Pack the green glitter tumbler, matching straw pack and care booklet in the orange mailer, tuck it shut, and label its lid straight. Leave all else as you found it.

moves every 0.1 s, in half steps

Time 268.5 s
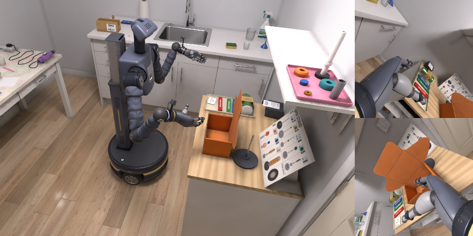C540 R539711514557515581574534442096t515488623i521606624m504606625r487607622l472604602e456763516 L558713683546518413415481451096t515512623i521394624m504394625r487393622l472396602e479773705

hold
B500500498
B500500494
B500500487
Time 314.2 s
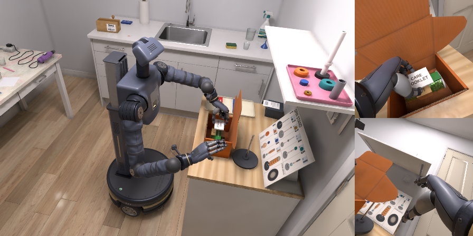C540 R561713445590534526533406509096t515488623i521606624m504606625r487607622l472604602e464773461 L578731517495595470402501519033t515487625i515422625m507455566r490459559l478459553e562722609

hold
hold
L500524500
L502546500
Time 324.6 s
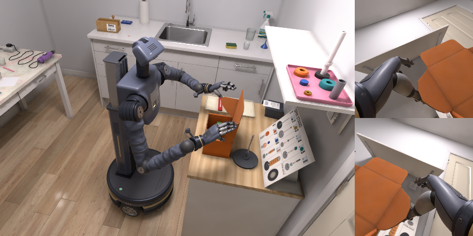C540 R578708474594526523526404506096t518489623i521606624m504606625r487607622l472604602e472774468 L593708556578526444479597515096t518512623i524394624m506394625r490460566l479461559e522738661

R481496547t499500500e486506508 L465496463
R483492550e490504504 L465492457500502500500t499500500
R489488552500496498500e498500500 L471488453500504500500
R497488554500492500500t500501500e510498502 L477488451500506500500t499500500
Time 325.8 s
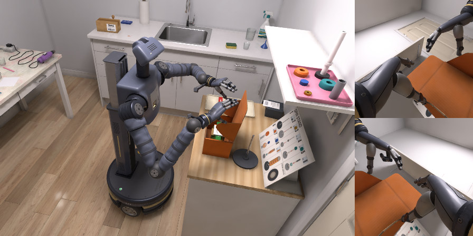C540 R581692494587542526527415546096t516489622i521606624m504606625r487607622l472604602e490757448 L590691536572541444492585552096t516512623i524394624m506394625r490460566l479461559e545719652

R529452477450492507500t500502501 L536452515550510489500e510392518
R543466477454490509500t499499501 L548464509546512493500t499500500e510404506
R555480474460488509500e529446475 L560478502542512497500e512414494
R563490474464486511500t499498500e544422487 L566488498538514497500e514418482
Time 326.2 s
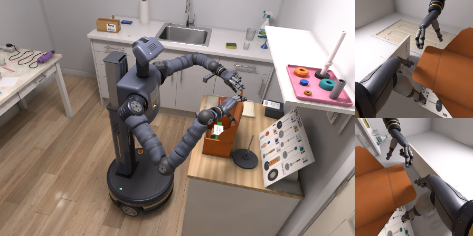C540 R592686489582555517527437573096t515488623i521606624m504606625r487607622l472604602e502736437 L601685538570555454502562578096t516512623i524394624m506394625r490460566l479461559e547697653

R551500481468488511500 L554500499532514497500
R528510485474492509500 L530510503526510499500
R498516496486494504500 L496514506518506500500
R470518503 L470516509
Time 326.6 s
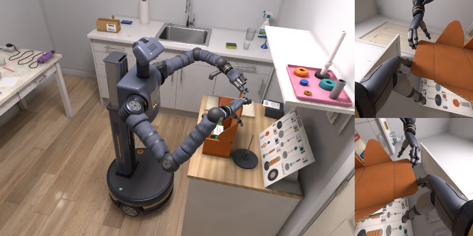C540 R595688486578561513525451583096t515487623i520608623m504606625r487607622l472604602e506726434 L606688539568561459508549587096t516512623i523393623m506394625r490460566l479461559e548688651

R456520505498500500500 L456516509
R456522507i502496502 L454518509
R458524507 L456524507i502504502
R460530509i503492503 L458526507
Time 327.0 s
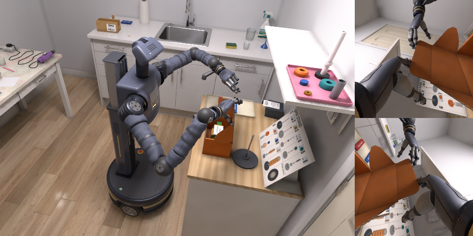C540 R584690488579560513524450583096t515488623i518612621m504606625r487607622l472604602e500730431 L595690541568560459508550586096t515512623i521388622m506394625r490460566l479461559e545690656

R462534507i504491504 L462532507i503508503
R466540507i504489504 L466538505i504510504
R472544505498500502500i505489504 L470544507502500500500i504510504
R474544501500498500500i504490504 L474544511500502498500
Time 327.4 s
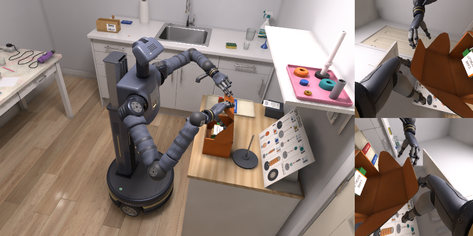C540 R577698489578561513524450583096t515488623i522603625m504606625r487607622l472604602e492735428 L587697543568560459509550586096t515512623i525397625m506394625r490460566l479461559e541693660

R478544499508496494500 L482544510488504496500i501505501
R486548496520496487500 L492546508476504497500i500502501
R498546496528500487500i500498501 L498544504470500499500i499500500e478564513
R504540498530506489500i500497501 L502538498468496501500i499500500e484574504
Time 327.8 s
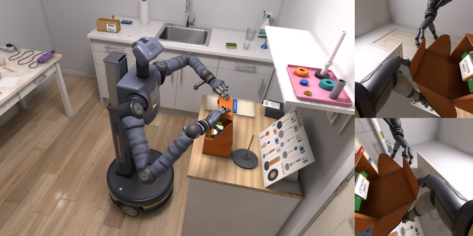C540 R575706489583551523519436574096t514487623i523605625m504606625r487607622l472604602e480746430 L585706544569551448510564576096t515512623i525396625m506394625r490460566l479461559e536704664

R506534500530508491500i500496501 L502532496470494503500i499501500e486582496
R504524502520506495500i500497501 L502522498480494505500i500501500e492556492
R504516502508502500500t507501501i499497501 Li500501500
Rt507501501 Lt506500500
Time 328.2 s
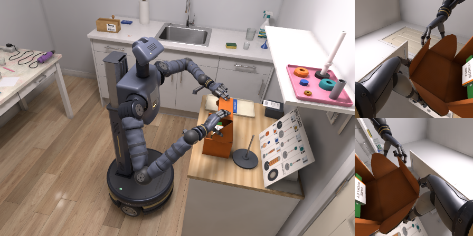C540 R575709489585545526518427566096t513488623i522605625m504606625r487607622l472604602e475754435 L586709544569546444507573568096t512512623i524394624m506394625r490460566l479461559e534714664

Rt507501501i499498501 Li499503501
Lt505500500i499504501
R502504502 Lt505501500i500505501
Lt505501500i500506502
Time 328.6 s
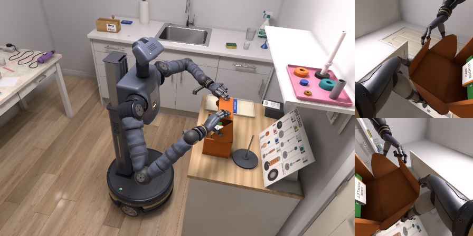C540 R575709489585545526518427566096t517488623i521605625m504606625r487607622l472604602e475754435 L586709544569546444507573568096t518512623i523396624m506394625r490460566l479461559e534715664

Rt501500500i500498501 Lt503501500i500507502
L502502500500500500500i500508502
Ri501499500 Lt501500500i500508502
Rt500499500 L502502500t499499500i500509502
Rt499499500 Li500509502
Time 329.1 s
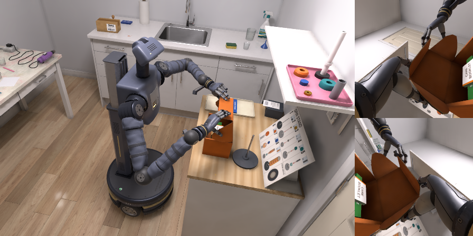C540 R575709489585545526518427566096t517488623i521605624m504606625r487607622l472604602e475754435 L585709543569545444507573568096t518514622i523398625m506394625r490460566l479461559e534715664

Rt499500500 Lt499498501i500510503
R500502502502500500500 L502504500498498502500i500510503
R500508510518502502500t499500500 L498510490484498508500i500510502
R500516518538506503500 L491520478466496517500t499498500
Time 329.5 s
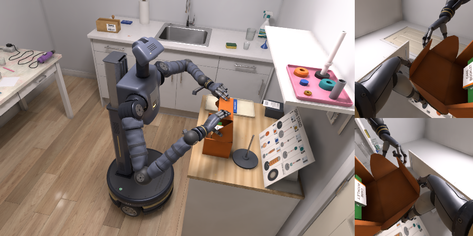C540 R575710490585544528519423561096t515487623i521605624m504606625r487607622l472604602e474756437 L585709542568544442505577564096t516513623i523401626m506394625r490460566l479461559e533719663

R501522522548506505500i500499500 L489526474457492521500i500506501e479632451
R497522524550506503500i500501500 L487528472455492521500i502504501e462640439
R488522518538506499500 L479528481466494515500t503500500e450618445
R478522513522504495500i500501500 L476528493480496505500i502504501e443586464
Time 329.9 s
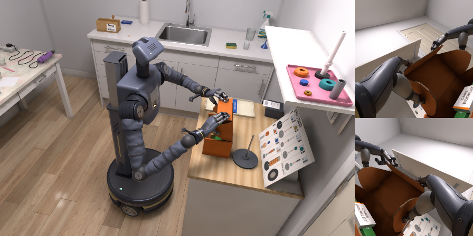C540 R574715495586535538523408532096t513487623i522605624m504606625r487607622l472604602e467768451 L581714538566534433491592538096t514511623i523401626m506394625r490460566l479461559e526746652

R474522509510500494500t503501500 L474528499490498498500t503501499
R474524505504500494500 L476528501494500496500
R476524503500500492500e458496485 L478528501496500494500t503500499
R480524501496498490500t502500500e466496489 L480528503502502490500t505498501
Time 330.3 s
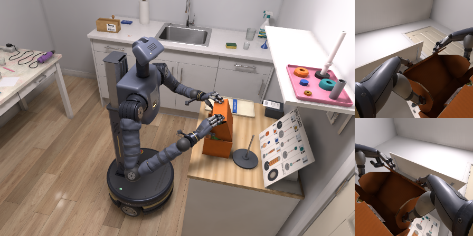C540 R569719497587529539519406528096t515488623i522606624m504607625r487607622l472604602e457768450 L576718538567528431493594532096t515512622i523400626m506394625r490460566l479461559e513758648

R492512492482494486500 L494516508514506482500t505496501i501506501
R505496480468490483500 L512504512525510473500t502495502
R507480472474492489500t501501500 L516500508521508479500t500496501
R501470472490496496500t501502500 L510502502510502492500
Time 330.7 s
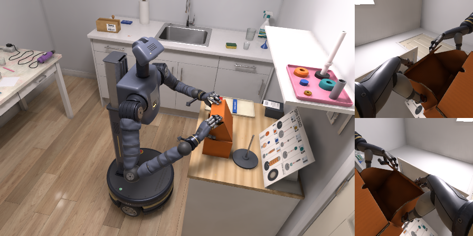C540 R568719493588526539507411545096t517488623i522606624m504607625r487607622l472604602e458767447 L576720540567525430511590543096t519508623i524398625m506394625r490460566l479461559e514754653

R497478480t499500500 Lt499499500i500508502
R498492492 L504502500502500500500i500509502
R502500500500500500500 Lt499499500i500509502
R502500500 Lt499499500i500509502
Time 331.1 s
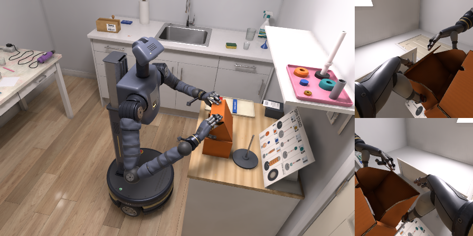C540 R567716491588526539506411545096t516488623i522606624m504607625r487607622l472604602e459765445 L576720540567525430512589544096t518508623i524399625m506394625r490460566l479461559e514753653

Rt499502501m500499500r500499500 Li499510502
R502494500502502508500t499516502i499491501m500491500r500491500l500493504
R504486500507502522500t500517501i499489501m500488500r500488500l500491505
R504478500511502528500t500513500i500487500m500488500r500488500l501491504e510436426 Li499509502
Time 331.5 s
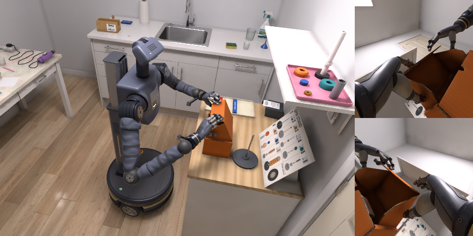C540 R567715491586532539513411543082t515501625i521597626m504598625r488598622l472598605e459760438 L576720540567525430512589544096t517508623i524400626m506394625r490460566l479461559e514753653

R504476500511502528500i500489500m500488500r500488500l501490504e521468467
R504476502511504530500t500503500i500499500m500499500r500494500l500494502e534498503
R506474502513504534500t501518500i500494501m500497500r500495500l500495501e542498507 Lt500499500
R508468498515506544500t500503500i500496500m500495500r500497500l500497500e558484498
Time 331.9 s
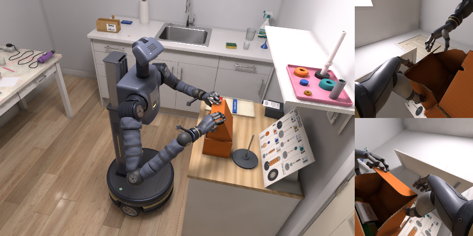C540 R568710491578548541535413535065t515510624i521589626m504591625r488588622l473587610e466756434 L576720540567525430512589544096t517508623i523400626m506394625r490460566l479461559e514753653

R510462498517506550500t500499500i500497500m500495500r500497500l500500499
R510460498519506551500i500499500m500497500l499503499
R510462500519508553500i500499500m500498500l499502499
R510464502519508553500l499504499
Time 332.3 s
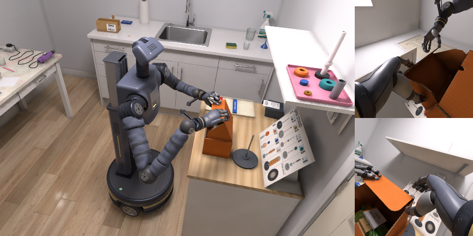C540 R569702491557568545567429521060t515510624i521585626m504585625r488585622l473584611e483747432 L576720540567525430512589544096t517508623i523400626m506394625r490460566l479461559e514753653

R512468510515512552500
R517482530507520548500
R523494549501528546500
R526504563495534544500
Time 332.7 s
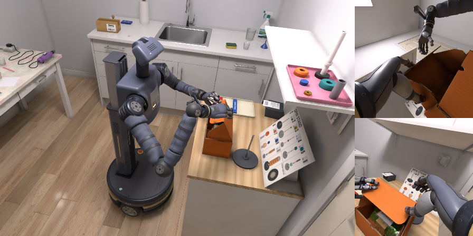C540 R572698497536582544591458505060t515510624i521584626m504584625r488585622l473586610e502732434 L576720540567525430512589544096t517508623i523400626m506394625r490460566l479461559e514753653

R526508567491536540500
R526510565491534536500
R521508553493528530500e564440554
R511504528496514516500e531462527
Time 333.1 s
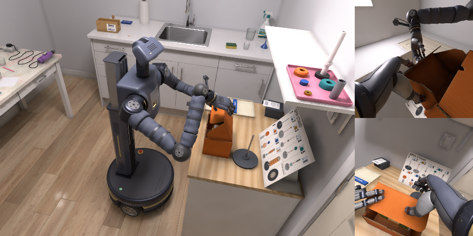C540 R576700510521592532597484483060t515510624i521584626m504584625r488585622l473586610e521718447 L576720540567525430512589544096t517507623i524400626m506394625r490460566l479461559e514753653

R502502506498504504500
hold
hold
hold
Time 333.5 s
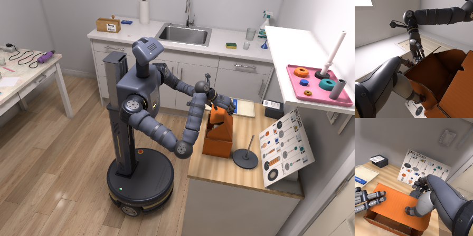C540 R577700511520593531597486481060t515510624i521584626m504584625r488585622l473586610e522716447 L576720540567525430512589544095t517507623i523400626m506394625r490460566l479461559e514753653

Lt499500500
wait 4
Lt501499501
hold
Lt501499500
Lt501500500
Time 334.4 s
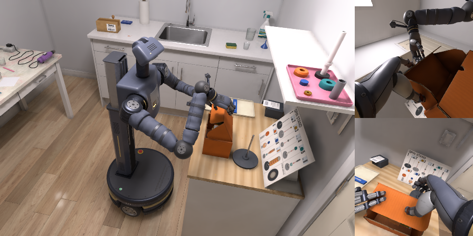C540 R577700511520593531597486481060t515510624i521584626m504584625r488585622l473586610e521716447 L576720540567525430512589544096t516508623i523400626m506394625r490460566l479461559e514753653

hold
Lt501501500i499508502
hold
Lt501500500
hold
Li499507501
Li499506501
Lt502500500
Li500505501
hold
Li500506501
hold
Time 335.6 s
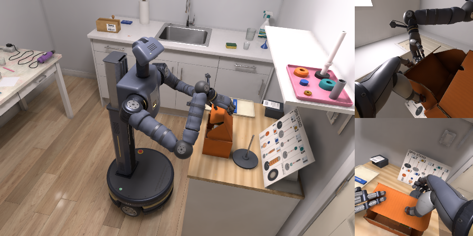C540 R577700511520593531597486481060t515510624i521584626m504584625r488585622l473586610e521716447 L576720540567525430512589544096t517508623i523400626m506394625r490460566l479461559e514753653

R502506504500500502500 Lt499486503i500503501m500507500
R504520508498500506500e498490492 Lt498482502i501500500m500512500
R506532512498500508500e496488488 Lm500512500
R506536512498500508500e498502498 Lt500492499i500501500m500499500
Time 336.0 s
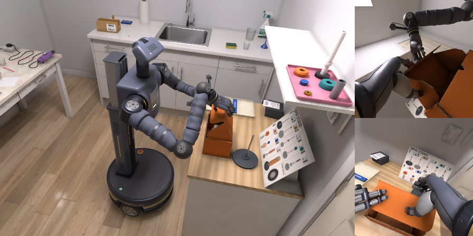C540 R577704513516594530598489481060t515510624i521584626m504584625r488585622l473586610e521715446 L576720540567525430512589544080t514494625i524398625m506400625r490460566l479461559e514753653

R506536510498500508500e500510504 Lt501493499
R506534506498500508500 Lt501491499
R506534504 L504496506t500488500
R506534502 L507488522t500488500
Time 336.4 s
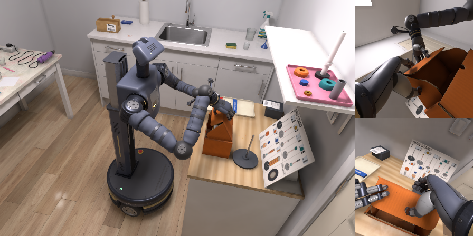C540 R578712514511595529598494481061t515508624i521584626m504584625r488585622l473586610e521717447 L577720542567526431512589544070t514484624i524398625m506398625r490460566l479461559e514752654

R502534500494502494500 L507484536t501495500i500505501m500504500r500500499
R494536502486502486500 L509482542t501496499i500508501m500507500r500500498l500500499
R484538506479504479500t500503500 L513482544502498506500t501496499i500508501m500508500l500500498
R476538509475504473500t499503500 L519482545503498520500t500494499i500506500m500506500r500499498l500500498
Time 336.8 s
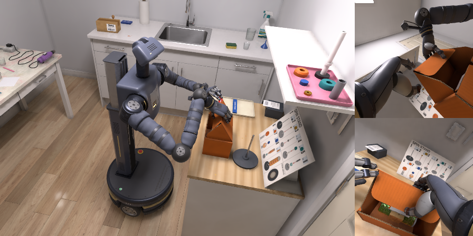C540 R576719515523596518596481481062t516508624i521584626m504585625r488585622l473586610e519721446 L579716551567529431508589545056t515477623i523407626m506406625r490460564l479461558e512747660

R472540509473504471500t499504500 L531486547503494530500t500501501i500502499m500505500r500500502l500500501
R474542509473508467500 L547496549505490536500t500502501i500508499m500512500
R478542507475508469500 L559506550505486538500t500501501i500510500m500512500
R484540504477506473500l499502499 L565512550505484536500i500512500m500512500
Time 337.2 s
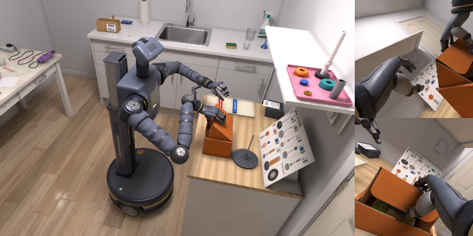C540 R572727516545589498588455483062t515508624i521585626m504585625r488585622l473586610e518724446 L590716562561549438480586547045t515477624i523417626m506418625r490460566l478461559e515726671

R488532504486506486500l500501499 L567512548507484534500i500512500m500512500
R488518502494504506500t499504501l499502499 L567512548507482532500i500511500m500507500
R488508500503500526500l500502499 L567514550505482528500t501483496i500507499m500507498r500500498l501500499
R490500498511498540500t500508500r500496500l499500499e508492508 L567514550505482522500t499500500i500503500m500502500r501500500l501500500
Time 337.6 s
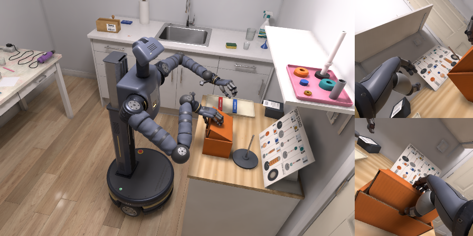C540 R569730516541591494589459483064t515507625i521587626m504587625r488585622l473584611e519726448 L603720572556563446457577547030t515473624i523429625m506428625r490460566l479461559e519709674

R492502498519498545500t501510500i500496500l499499499e506486502 L567514550506482518500t500492498i500506499m500506499r500500499
R494510498523496545500t501508499i500495500m500495499l499500498e500480486 L565514548506482516500t499508501i501500500m500500501r500500501l500500501
R496520498521496537500i500497500m500495500r500499500e493482478 L563514548502484512500t500506501i500499500
R496526498515500524500t500506499i500497500m500493500r500499500l500500498e489490480 L563516548502484506500
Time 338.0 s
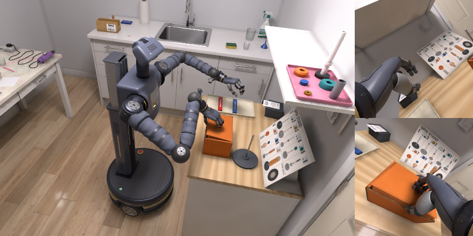C540 R567733517509599511598493481056t515514624i521583626m504588625r488582622l473582609e519722446 L619724586555572457442570542030t515475624i524430625m506430625r490460566l479461560e522705673

R498526500508500514500t500507500i500496500r500499500l500499499e490502486 L565516548502482502500
R498522500t500504500i500497500r500502500l500504500e492508492 L565516548500482498500
R500514500502500502500t499491500i500504500m499500500r500503500l500503500 L565516550498482496500
R498510500t499489500i500505500m500501500l500503500 L563516550498482492500
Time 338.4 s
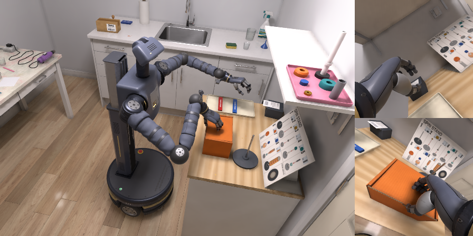C540 R567736517505599513598497481053t515515624i521582626m504584624r488584622l473585609e517722444 L634727597561571465438571533032t515476624i523430625m506429625r490460566l479461560e526708671

R498500500t500492500m500501501l500502500 L565518548498484488500
R500476500e510478502 L565520546496484486500
R506454494502494498500e504454482 L567524542494484482500
R509442480504482490500e485454464 L567532534493486480500
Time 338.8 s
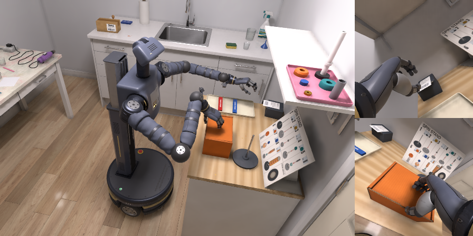C540 R567729516506599514599496485060t515510624i521584626m504585625r488584622l472587609e518717443 L649732607573562469443579524032t515476624i523430625m506429625r490460566l479461560e529721665

R513450466506470484500e461480447 L565542522496488484500
R519468455509458480500e438516440 L564552504498492492500
R523482449509452476500e426536442 L558550490
R525486449509452474500 L544540487500498500500
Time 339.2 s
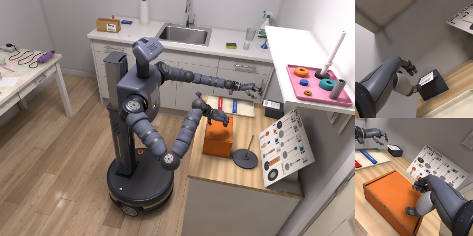C540 R572723506516596524597480516060t515510624i521584626m504585625r488585622l472587609e506718431 L662743608577557472446582520032t515476624i523430625m506429625r490460566l479461560e536734652

R525486451511452476500 L528528491
R523486451511452476500 L512512496
R523486449509452474500
R525486449509454474500
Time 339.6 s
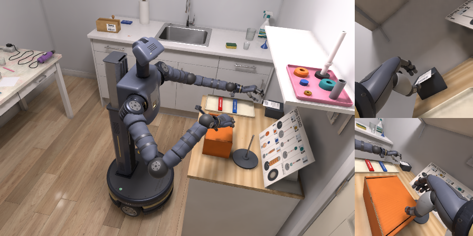C540 R577719496522590538579461547060t515510624i521584626m504585625r488585622l472587609e493722423 L665746607577557472446582520032t515476624i523430625m506429625r490460566l479461560e539736647

R523488455509458476500
R519492467508468482500
R511494480504478488500
R504496492502490494500
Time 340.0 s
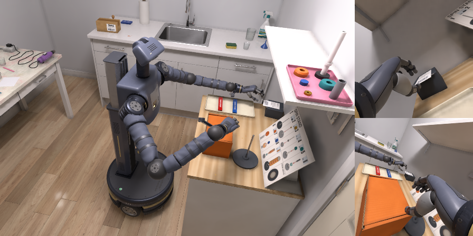C540 R581717490523585547562450560060t515510624i521584626m504585625r488585622l472587609e492726424 L665746607577558472446582520032t515476624i523430625m506429625r490460566l479461560e539736648

hold
hold
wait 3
L500500502
hold
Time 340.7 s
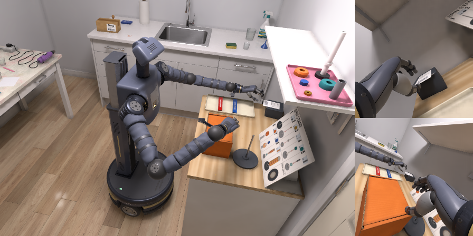C540 R581717490524585547562450560060t515510624i521584626m504585625r488585622l472587609e492726424 L665746607577557472446582520032t515476624i523430625m506429625r490460566l479461560e539736648

hold
hold
Rt503501501i500503500
Rt526514500i501515498m500509501r500504500l500501500
Rt549538489i503538489m500528500r499519499l498507498
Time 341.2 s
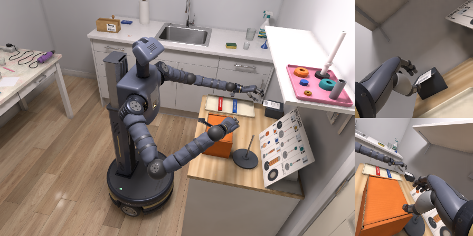C540 R581717490524585547562450560061t533517625i521595625m504591626r488588622l472588609e492726424 L665746607577557472446582520032t515476624i523430625m506429625r490460566l479461560e539736648

Rt550560471i505547479m500548491r497541491l493518492
Rt523570457i504537478m500549483r496546482l491526485
Rt490560459i503520483m500533482r497532483l491527479
Rt481535476
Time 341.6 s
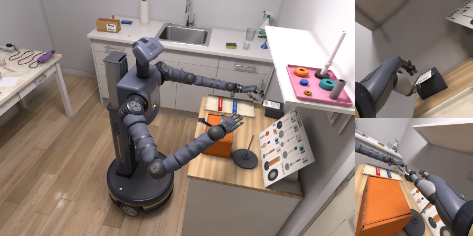C540 R581717490524585547562450560031t566597578i526640600m504646610r484637605l462618591e492726424 L665746607577557472446582520032t515476624i523430625m506429625r490460566l479461560e539736648

Rt487513492i501504495m500510491r499508492l497508491
Rt494503499m500507493r499507493l499503497
Rr499505495 L504504500
L512516496
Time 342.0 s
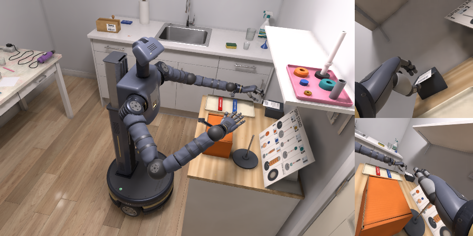C540 R581717490524585547562450560028t556604574i527643597m504651605r482645597l460623585e492726424 L666746607577557472446582520032t515476624i523430625m506429625r490460566l479461560e540736647

Rm500499500 L520526491
Rm500499500 L524524491
Rm500503496 L524516491
L524508491
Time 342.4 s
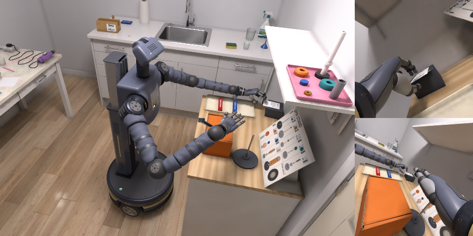C540 R581717490524585547562450560027t556604574i527643597m504649608r482645597l460623585e492726424 L671751605577557472446582520032t515476624i523430625m506429625r490460566l479461560e544737641

L522502491
L520498491
L516500496
hold
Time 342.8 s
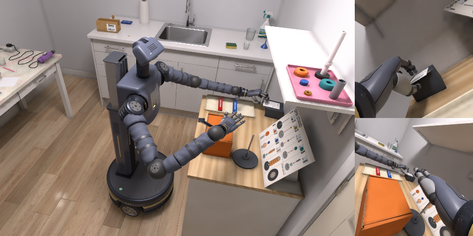C540 R581717490524585547562450560027t556604574i527643597m504650607r482645597l460623585e492726424 L675751604577557472446582520032t515476624i523430625m506429625r490460566l479461560e548735636

hold
hold
hold
Lt500496500i500503500m500503500
Lt500494500i500504500m500505500
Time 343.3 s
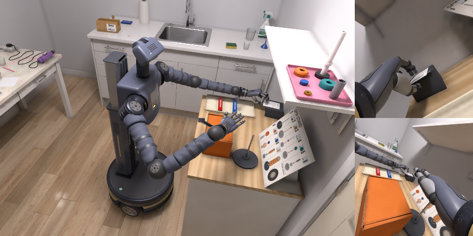C540 R581717490524585547562450560028t556604574i527643597m504650607r482645597l460623585e492726424 L675751604577557472446582520028t515474624i523431625m506431625r490460566l479461560e548735636

Li500504500m500505500
Lt500495500i500504500m500505500
Lt500496500i500504500m500505500
Lt500496500i500504500m500505500
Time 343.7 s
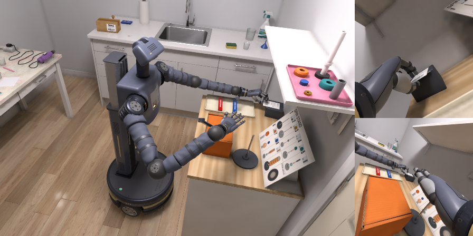C540 R581717490524585547562450560028t556604574i527643597m504650607r482645597l460623585e492726424 L675751604577557472446582520016t515468624i523437625m506438625r490460566l479461560e548735636

Lt500496500i500504500m500505500
Lt500496500i500504500m500505500
Lt500495500i500505500m500505500
Lt500495500i500505500m500505500
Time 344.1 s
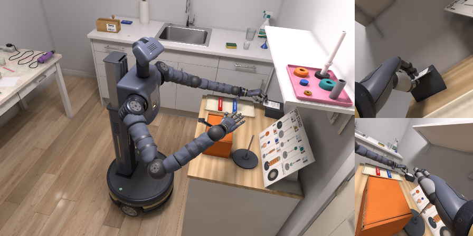C540 R581717490524585547562450560028t556604574i527643597m504650607r482645597l460623585e492726424 L675751604577557472446582520005t515463625i524442625m506444626r490460566l479461560e548735636

Lt500495500i500505500m500505500
Lt500495500i500505500m500505500
Lt500500499i500505500m500500499
Lt500494498i500501499m500503498
